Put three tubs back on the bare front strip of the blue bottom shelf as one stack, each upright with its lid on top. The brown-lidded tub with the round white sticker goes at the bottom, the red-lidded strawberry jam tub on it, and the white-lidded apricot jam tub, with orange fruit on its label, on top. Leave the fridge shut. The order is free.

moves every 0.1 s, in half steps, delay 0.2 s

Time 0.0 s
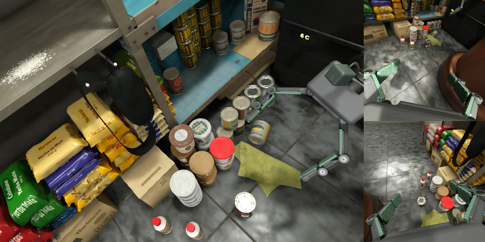C555 R524610302429563469444474579138e643526289 L497613167505564577600502493138e579566088

hold
R500506500 L500506500
R503520500e495504511 L503522500e495512486
R503540500500500497500e491510514 L503542500500500497500e492526479
R503558500e486518518 L503560500e490538473
R502566499e482526516 L502566499e488544474
R502564499e481530511 L500564500e490546475
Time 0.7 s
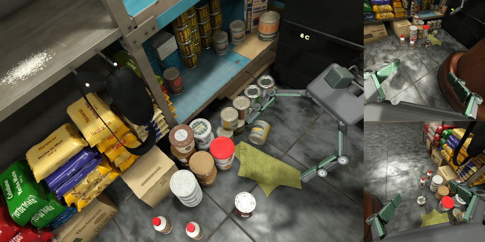C555 R524614302429564470444475579138e641527290 L497617167505564577600501493138e578568086

R500560500e481532509 L500560500e490546475
R497550500500500503500e484528505 L498550501500500503500e490544473
R496534501e486520505 L497532500e489534471
Re494510505 L497514500e491518477
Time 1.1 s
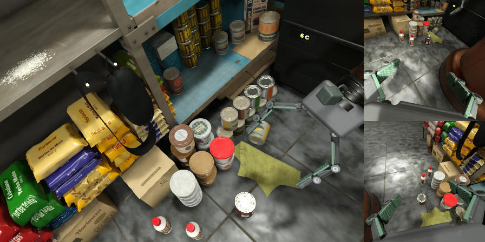C555 R524624301429564470443475579138e639532292 L497627167505564577600500493138e576576082

hold
R500500500
hold
hold
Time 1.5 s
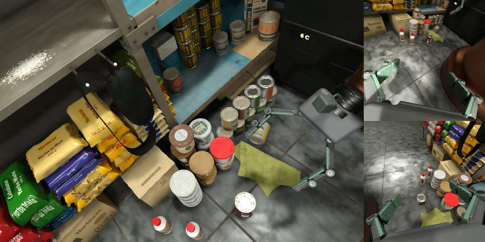C555 R523627302429563470444474579138e638533292 L497630167505564577600502493138e575578080

hold
R501502502500500500493
R494514509497504500500
R485528521493510498483
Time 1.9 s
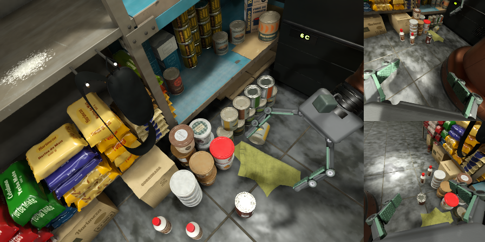C555 R523627302429563469444474579136e638533293 L497630167505564577600502493138e575578080

R472548536489518495500
R458560551486526495485
R448566561485536496500
R438564565485544496496
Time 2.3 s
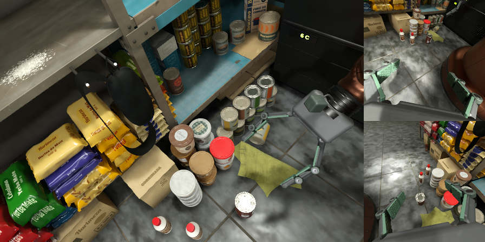C555 R520633306427563472449479584112e634538294 L497630167505564577600502493138e575578080

R436554564485548496500
R433546564486550498500
R432536560487550499500
R432530557488550501500
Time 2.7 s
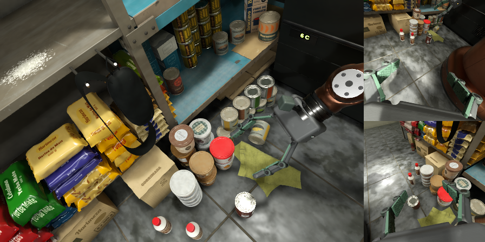C555 R511641315424562482467487594108e629546295 L497630167505564577600502493138e575578080

R431522555491550501500
R432516552491552501500
R437514549491552501500
R441514545493550500500
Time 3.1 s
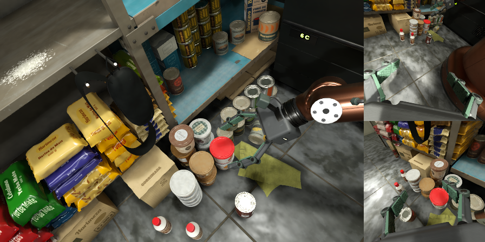C555 R499646325421561500496494600108e620562286 L497630167505564577600502493138e575578080

R450514539493544500500
R456512535494538499500
R468510528496530501500
R475506520497522500500e440542438
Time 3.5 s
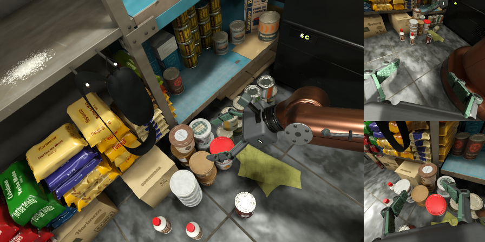C555 R490648331423561516520499598108e607577268 L497630167505564577600502493138e575578080

R487504512
hold
hold
R500500500500502500500
